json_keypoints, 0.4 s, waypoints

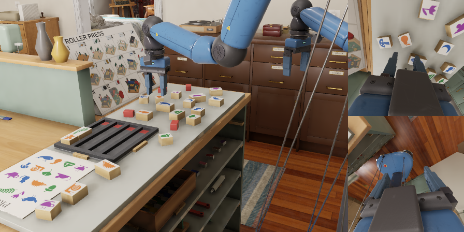R 314 -216 106, 0 0 -100, 0 -100 0, 94. L 534 278 73, 0 0 -100, -86 -51 0, 45. Base. Camera -480 929 456, 76 -54 -37, -59 -81 -3
{"right": {"points": [314.4, -215.5, 225.6, 314.4, -158.5, 105.6, 314.4, -272.5, 105.7]}, "left": {"points": [533.7, 277.7, 193.3, 505.7, 261.4, 73.3, 561.5, 294.5, 73.3]}, "base": [0.0, 0.0, 0.000]}

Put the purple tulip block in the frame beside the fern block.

{"left": {"points": [565.0, 169.5, 189.4, 537.2, 152.0, 69.5, 592.0, 186.7, 69.3]}, "base": [-0.2, -0.1, 0.000]}
